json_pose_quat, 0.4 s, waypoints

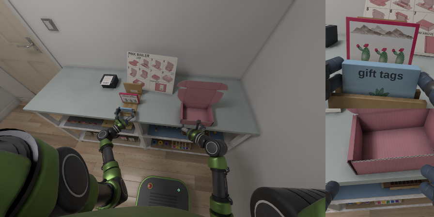R 466 -131 916, 76 0 -64, 0 -100 0, 99, tips 0 -59 145, 12 57 147, -12 57 147. L 575 342 855, 100 1 -2, 1 -100 0, 87, tips 0 53 146, 12 -50 146, -12 -50 146. Base. Head 7 54. Camera 104 9 1586, 58 7 -81, 12 -99 0
{"right": {"position": [0.466, -0.131, 0.916], "rotation": [0.000, -0.907, -0.002, -0.421], "gripper": 0.099, "thumb": [0.000, -0.059, 0.145], "index": [0.012, 0.057, 0.147], "middle": [-0.012, 0.057, 0.147]}, "left": {"position": [0.575, 0.342, 0.855], "rotation": [0.003, -0.713, -0.003, -0.701], "gripper": 0.087, "thumb": [0.000, 0.053, 0.146], "index": [0.012, -0.050, 0.146], "middle": [-0.012, -0.050, 0.146]}, "base": [0.000, 0.000, 0.000], "head": [0.121, 0.948]}

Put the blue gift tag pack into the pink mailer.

{"right": {"position": [0.467, -0.131, 0.916], "index": [0.012, 0.058, 0.147]}, "left": {"position": [0.575, 0.342, 0.861], "gripper": 0.069, "thumb": [0.000, 0.037, 0.145], "index": [0.012, -0.036, 0.146], "middle": [-0.012, -0.036, 0.146]}, "head": [0.118, 0.948]}
